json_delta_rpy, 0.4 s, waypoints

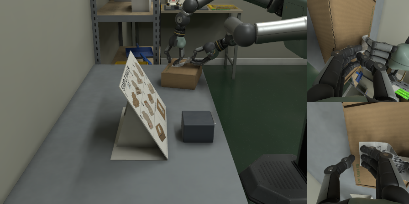R 691 -167 99, 20 -6 -98, -94 27 -21, 13, tips 0 -16 145, 23 15 146, 0 15 146, -23 15 146. L 583 -134 110, 80 -23 -56, 54 -16 83, 0, tips 0 4 144, 23 1 144, 0 -8 147, -23 2 143. Base. Camera 817 1576 624, -1 -91 -40, -100 1 -1

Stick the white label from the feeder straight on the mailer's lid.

{"right": {"position": {"x": -1.5, "y": -0.1, "z": -6.2}, "rotation": {"roll": -0.1, "pitch": 0.5, "yaw": 0.0}, "thumb": {"thumb_x": 0.0, "thumb_y": -0.4, "thumb_z": 0.1}, "index": {"index_x": 0.0, "index_y": 0.6, "index_z": 1.4}, "middle": {"middle_x": 0.0, "middle_y": 0.6, "middle_z": 1.5}, "ring": {"ring_x": 0.0, "ring_y": 0.7, "ring_z": 1.4}}, "left": {"position": {"x": -1.0, "y": 0.0, "z": 0.4}, "thumb": {"thumb_x": 0.0, "thumb_y": -5.2, "thumb_z": -2.1}, "index": {"index_x": 0.0, "index_y": -0.2, "index_z": 0.0}, "middle": {"middle_x": 0.0, "middle_y": 15.3, "middle_z": -7.4}, "ring": {"ring_x": 0.0, "ring_y": -0.3, "ring_z": 0.4}}, "base": {"forward": 0.0, "left": 0.1, "turn_left": 0.0}}
